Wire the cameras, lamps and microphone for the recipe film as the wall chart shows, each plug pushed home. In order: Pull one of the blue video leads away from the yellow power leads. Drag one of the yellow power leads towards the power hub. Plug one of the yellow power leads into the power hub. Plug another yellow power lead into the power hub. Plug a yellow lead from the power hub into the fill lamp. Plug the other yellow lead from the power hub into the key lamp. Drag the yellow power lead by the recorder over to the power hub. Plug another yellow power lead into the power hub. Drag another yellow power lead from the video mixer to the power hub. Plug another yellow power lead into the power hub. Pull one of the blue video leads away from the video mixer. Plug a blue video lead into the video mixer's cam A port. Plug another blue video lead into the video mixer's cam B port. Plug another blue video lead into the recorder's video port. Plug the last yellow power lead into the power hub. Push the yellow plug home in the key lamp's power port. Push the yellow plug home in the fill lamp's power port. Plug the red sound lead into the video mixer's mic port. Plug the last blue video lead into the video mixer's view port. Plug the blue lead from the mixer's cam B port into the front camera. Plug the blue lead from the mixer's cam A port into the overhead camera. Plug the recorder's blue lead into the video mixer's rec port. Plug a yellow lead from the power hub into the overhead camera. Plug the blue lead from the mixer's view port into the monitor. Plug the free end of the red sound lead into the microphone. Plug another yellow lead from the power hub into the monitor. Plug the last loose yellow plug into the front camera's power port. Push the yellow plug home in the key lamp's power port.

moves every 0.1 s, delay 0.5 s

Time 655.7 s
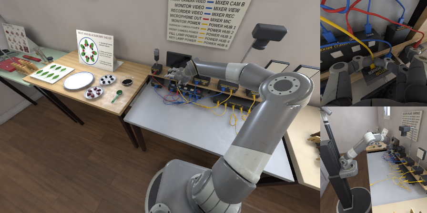C552 R535648437477579557418453533001t500485659i530595676m500510658r470595676e595563314 E516552

hold
R501500500
R503500503
R505500505500500500500t500522483i500499500m500470478r500499500
R507500507t500519486i500498501m500474483r500498501
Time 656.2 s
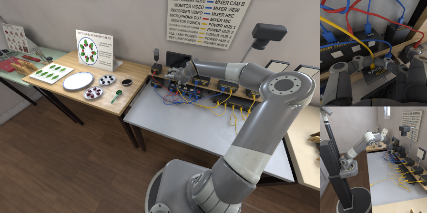C552 R534648436477579557418453533001t500485660i530595676m500509659r470595676e594562314 E516552

R507500508t500521485i500499500m500472481r500498500
R507500508t500523483m500469478r500499500
R505500506t500524482i500501500m500468476r500501499
R504500503
R502500502
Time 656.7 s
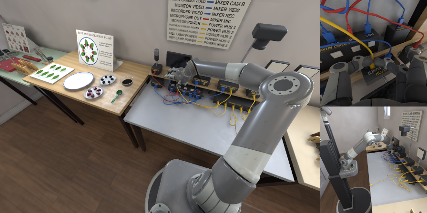C552 R535648437477579556418453533001t500485660i530594676m500509659r470594677e595563315 E516552

R500500501m500469477
R501500501t500517487i500508496m500477484r500508496
Rt500505494i500517491m500494495r500520489
Rt500496498i500528481m500507501r500524486
Rt500495498i500523484m500509501r500521486
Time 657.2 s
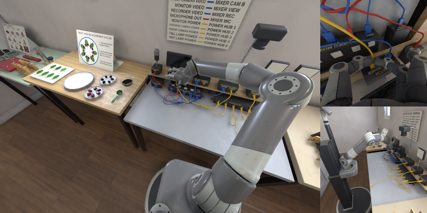C552 R535648437477579557418453533001t500485660i530594676m500509659r470594676e595563314 E516552

Rt500494498m500510502r500514490
Rt500496500i500507495m500509503
Rm500502501r500504496
R500500499
R499497496t500501500r500501499
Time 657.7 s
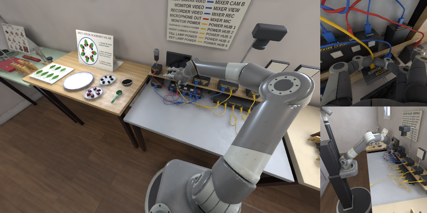C552 R534648436477579557418453533002t500485659i530609669m500510658r470611668e594563314 E516552

R497494493t500501500m500499500
R494492486i500502498m500499500
R492491481
R492493479
R492497479e499489488
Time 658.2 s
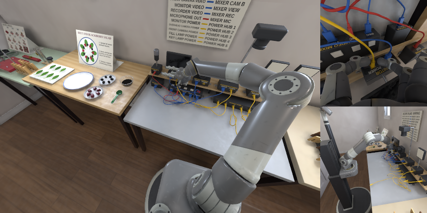C552 R535648436477579557418453533016t500479658i530624658m500519660r470624657e594563314 E516552

R494500485
R497500491
R498500496
hold
hold
